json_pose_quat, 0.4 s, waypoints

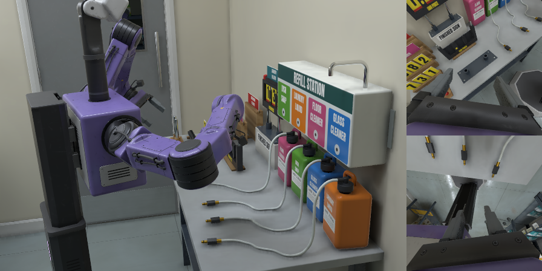R 265 -241 219, -40 20 -90, -3 -98 -20, 46. L 355 378 229, 59 -46 -66, -79 -49 -36, 94. Base. Camera -217 -1312 716, 40 86 -31, 90 -44 -5
{"right": {"position": [0.265, -0.241, 0.219], "rotation": [0.102, -0.974, -0.005, 0.203], "gripper": 0.046}, "left": {"position": [0.355, 0.378, 0.229], "rotation": [0.032, 0.760, -0.503, 0.411], "gripper": 0.094}, "base": [0.000, 0.000, 0.000]}

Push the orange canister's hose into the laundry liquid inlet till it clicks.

{"right": {"position": [0.275, -0.304, 0.070], "rotation": [0.066, -0.921, 0.176, 0.340]}}
